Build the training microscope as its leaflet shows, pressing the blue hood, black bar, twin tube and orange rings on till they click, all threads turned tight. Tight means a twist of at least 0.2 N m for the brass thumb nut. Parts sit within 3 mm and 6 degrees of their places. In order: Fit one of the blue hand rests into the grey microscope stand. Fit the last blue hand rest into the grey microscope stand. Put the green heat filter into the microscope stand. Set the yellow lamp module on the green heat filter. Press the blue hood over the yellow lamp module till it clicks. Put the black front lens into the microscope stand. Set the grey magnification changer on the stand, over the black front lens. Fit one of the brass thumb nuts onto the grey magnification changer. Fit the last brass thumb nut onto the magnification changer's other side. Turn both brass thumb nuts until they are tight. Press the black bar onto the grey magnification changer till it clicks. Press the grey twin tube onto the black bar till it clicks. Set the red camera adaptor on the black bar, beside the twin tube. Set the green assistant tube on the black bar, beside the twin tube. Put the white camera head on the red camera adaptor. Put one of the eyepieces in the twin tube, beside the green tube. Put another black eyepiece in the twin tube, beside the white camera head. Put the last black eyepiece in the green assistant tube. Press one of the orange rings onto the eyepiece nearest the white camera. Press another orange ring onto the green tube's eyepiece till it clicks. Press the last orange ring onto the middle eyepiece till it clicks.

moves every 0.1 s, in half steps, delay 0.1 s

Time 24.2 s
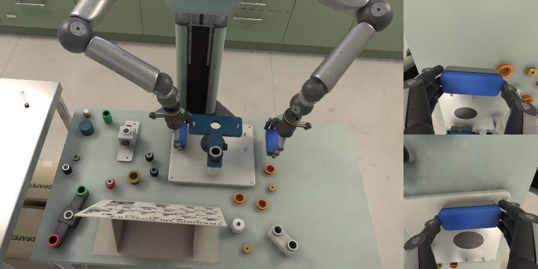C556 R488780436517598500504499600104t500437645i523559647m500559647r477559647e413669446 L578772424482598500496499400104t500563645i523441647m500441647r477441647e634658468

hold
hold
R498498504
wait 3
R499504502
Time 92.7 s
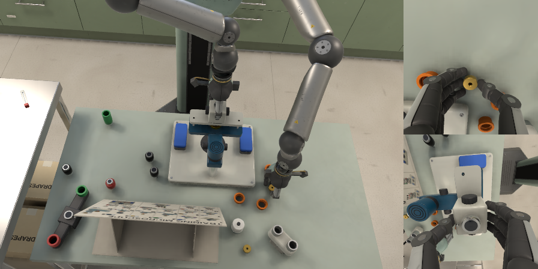C556 R521730430500600499503501600051t500465644i523534647m500534647r477534647e454628442 L576787382498600500495500400023t500520644i523485646m500480647r477484646e595670440

R497502496508502497500
R496506498
R497506501
R499504502
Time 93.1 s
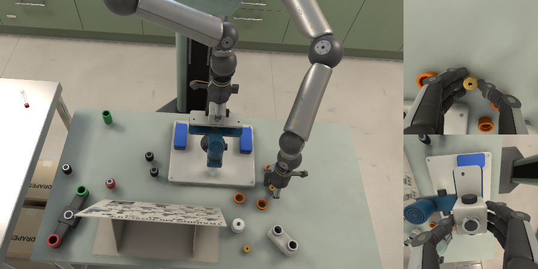C556 R521732430501600503504497600051t500465644i523534647m500534647r477534647e453630441 L576787382498600500495500400023t500520644i523485646m500480647r477484646e595670440

R499504502
R498504504
R498502504
R498500504
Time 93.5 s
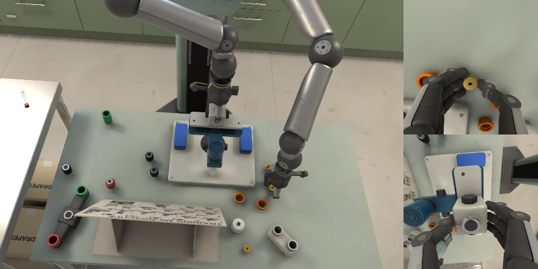C556 R521734430501600503504497600051t500465644i523534647m500534647r477534647e453631441 L576787382498600500495500400023t500520644i523485646m500480647r477484646e595670440

hold
R497496501
R497496501
hold
R498494504
